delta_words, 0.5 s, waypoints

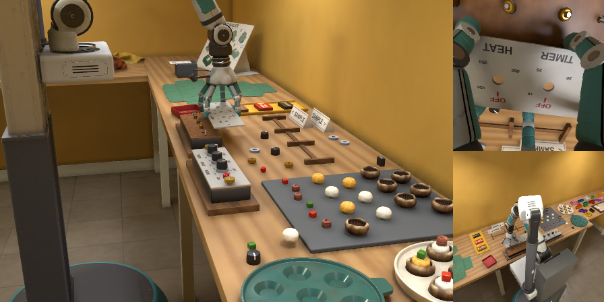R -16 437 1716, 3 100 0, 58 -1 81, 132, tips 0 -93 144, 72 -22 148, 52 76 145, -22 30 147, -75 -17 147. Base. Camera 528, 0 32 95, 100 1 0

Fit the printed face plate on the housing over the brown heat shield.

R left 7 down 3 away 5 tipaway 0 close 15t498516505i494507501m491489505r510491496l519492502 B500500500
